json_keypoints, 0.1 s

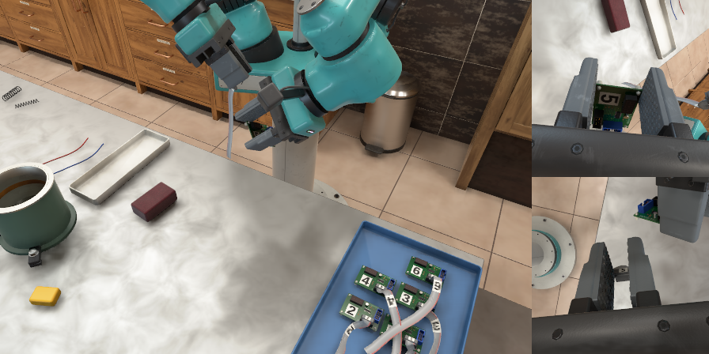R 613 -49 1072, 8 61 -79, 100 0 10, 16. L 693 -10 1024, 5 -78 -63, -74 -45 51, 39. Camera 1184 95 1395, -72 -13 -68, -16 99 -1
{"right": {"points": [604.1, -122.3, 1167.2, 595.4, -49.4, 1070.6, 631.3, -49.3, 1074.2]}, "left": {"points": [687.6, 83.6, 1098.6, 671.5, -23.1, 1038.5, 714.9, 3.4, 1008.7]}}

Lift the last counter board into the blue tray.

{"right": {"points": [607.7, -73.6, 1161.4, 605.5, 1.2, 1066.7, 632.3, 1.0, 1069.7]}, "left": {"points": [696.2, 96.7, 1104.3, 692.7, -15.4, 1055.8, 712.0, 8.3, 1021.5]}}
